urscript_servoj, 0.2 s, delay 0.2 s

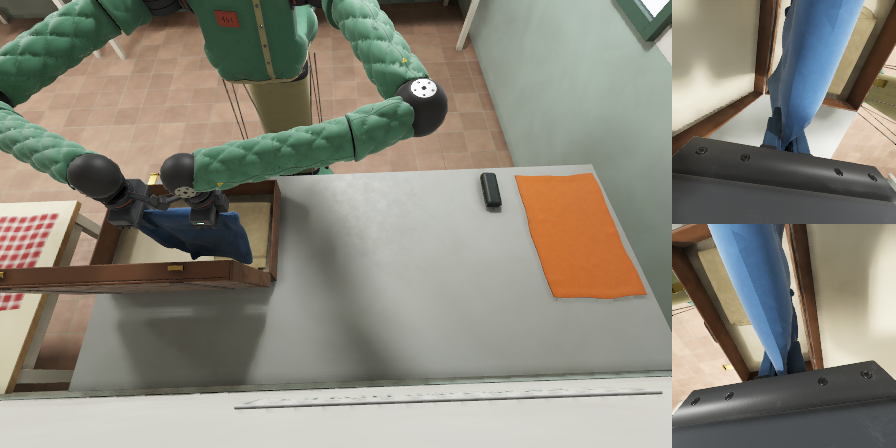R joints 79 51 -78 113 84 -95 -28, 724 -232 1173, 0 0 -100, 100 -2 0, 8. L joints 90 25 -92 103 88 -88 -13, 730 -51 1171, 0 0 -100, -100 2 0, 8. Torso joints 858. Base. Camera 1096 250 1894, -44 -1 -90, 3 100 -2
servoj([1.3781, 0.8921, -1.3654, 1.9657, 1.4678, -1.6620, -0.4972]) # right
rq_move(236) # right
servoj([1.5645, 0.4326, -1.6012, 1.7981, 1.5444, -1.5370, -0.2274]) # left
rq_move(236) # left
set_torso([0.858])
set_base([0.000, 0.000, 0.0000])

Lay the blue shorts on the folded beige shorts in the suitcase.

servoj([1.3786, 0.8921, -1.3651, 1.9660, 1.4682, -1.6621, -0.4992]) # right
rq_move(244) # right
servoj([1.5647, 0.4333, -1.6009, 1.7985, 1.5445, -1.5370, -0.2252]) # left
rq_move(245) # left
set_base([0.000, -0.012, -0.0006])
